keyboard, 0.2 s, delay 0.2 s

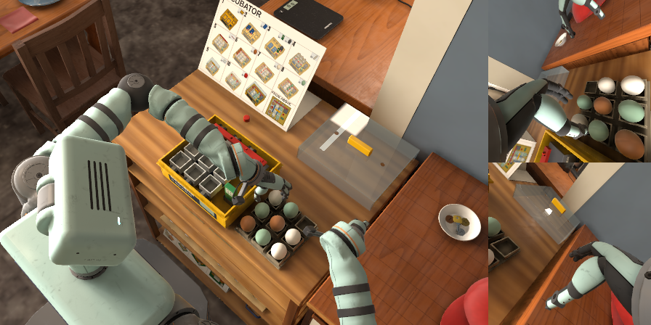R 255 1005 423, 0 100 0, 68 0 74, 81, tips 12 -9 103, 18 87 105, 3 88 105. L 73 1025 556, -1 100 1, -99 -1 -14, 55, tips 12 -5 104, 18 -73 106, 3 -73 105. Base. Camera 1999, 0 84 55, 100 0 0

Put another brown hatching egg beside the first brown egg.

L> d5 f17 s7
